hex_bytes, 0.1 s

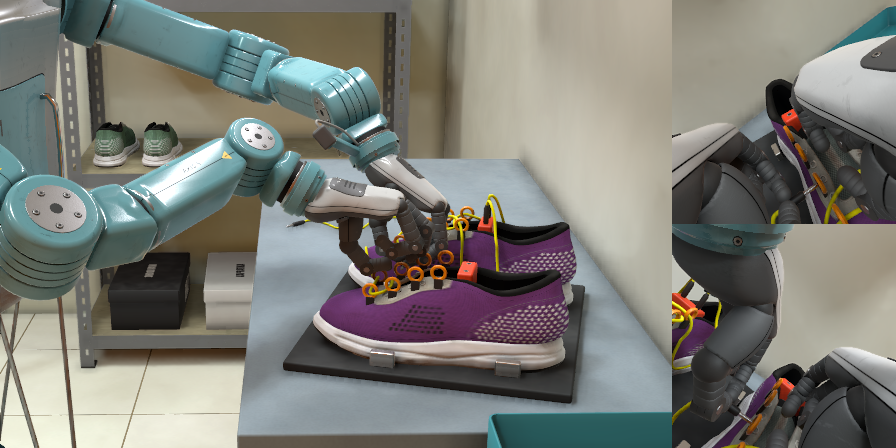R 79 451 1221, 42 91 2, 89 -41 -19, 7, tips 18 31 106, 18 63 108, 6 43 74. L 90 468 1272, -11 95 -28, -97 -3 26, 0, tips 18 -36 106, 19 -52 108, 7 -45 63. Base. Camera 555, 0 31 95, 100 -1 0

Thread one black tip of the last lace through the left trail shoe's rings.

80A7EB821800800800ED780080080080080080080080080082C80580B7FC80D812FFF800800800800800800800800800800800800
